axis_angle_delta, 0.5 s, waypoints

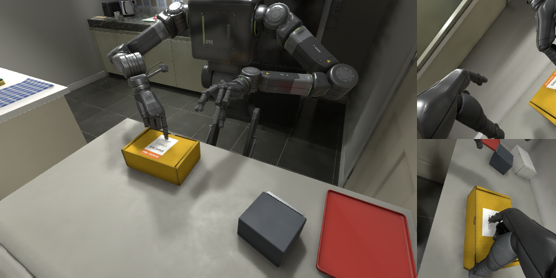R 484 -52 102, -5 -11 -99, 46 88 -12, 71, tips 15 -12 123, 15 105 124, 7 44 74, -10 40 66, -22 39 60. L 479 159 197, 81 0 -59, -55 33 -76, 96, tips 15 12 123, 24 -104 125, 6 -106 125, -10 -40 66, -21 -39 59. Base. Camera 967 400 537, -70 -36 -62, -44 90 -3

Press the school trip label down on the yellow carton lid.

right position: 8.3 0.1 -0.2; rotation: -0.65 0.70 -0.31 0.2; gripper: 7.1; thumb: 0.0 0.0 0.0; index: 0.0 0.1 0.0; middle: 0.0 0.0 0.0; ring: 0.0 0.0 0.0; little: 0.0 0.0 0.0
left position: 0.1 0.1 0.0; thumb: 0.0 0.0 0.0; index: 0.0 -0.1 0.0; middle: 0.0 0.0 0.0; ring: 0.0 0.0 0.0; little: 0.0 0.0 0.0
base: 0.0 0.0 0.0
